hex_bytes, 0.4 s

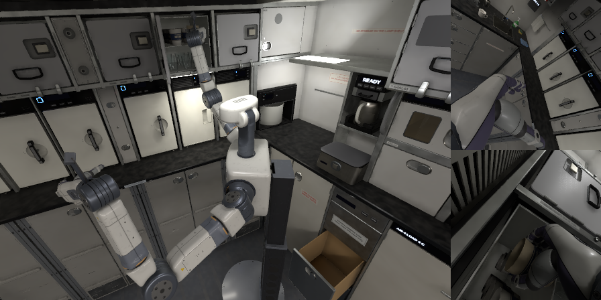R -194 27 1425, -59 -11 80, 81 0 59, 59, tips 15 8 124, 21 83 125, 4 81 125, -12 78 122, -28 79 109. L -480 397 524, -28 23 93, 90 -26 34, 96, tips 15 12 123, 21 -106 124, 4 -106 125, -13 -107 122, -28 -104 102. Base. Camera 1943, -3 52 85, 100 5 0

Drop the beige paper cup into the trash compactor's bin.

82F7354417E58057FD8B5800800800800800800800800800800800800800800800800800800800800800000800800800800800800800800800800800800800800800800800800
